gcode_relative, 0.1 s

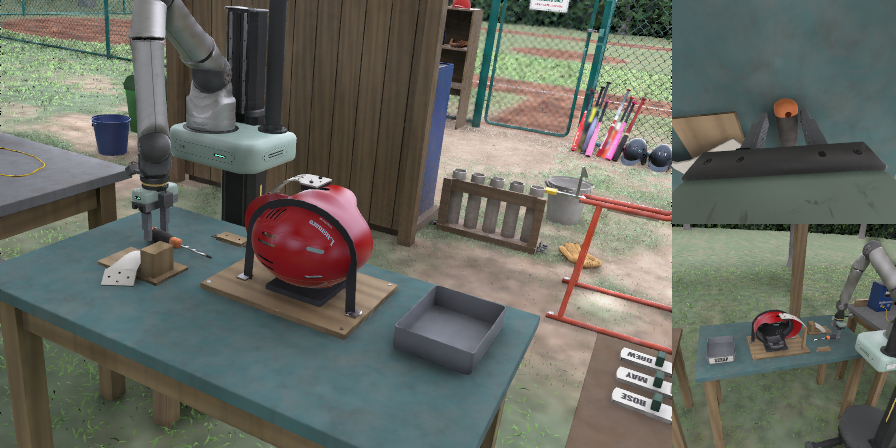R 419 141 25, 0 0 -100, -100 1 0, 46. Base. Camera 1489 1198 656, -83 -43 -37, -49 87 8

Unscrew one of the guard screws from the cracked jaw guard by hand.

G91 G1 X-1.4 Y8.1 Z17.4 A0.0 B0.0 C-4.6 S45.9
